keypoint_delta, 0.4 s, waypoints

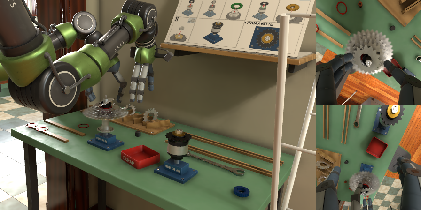R -30 235 936, 0 100 0, -27 0 -96, 126, tips 0 -75 146, 12 74 147, -12 74 147. L -158 277 1003, 0 100 0, 100 0 -9, 72, tips 0 45 146, 12 -44 147, -12 -44 146. Base. Camera 435, 1 28 96, 100 -5 0

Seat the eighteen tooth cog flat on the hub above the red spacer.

R500500500500500501500500501i500500500m500500500 L499479501497500500506500499t500500500i500500500m500500500 B500500500
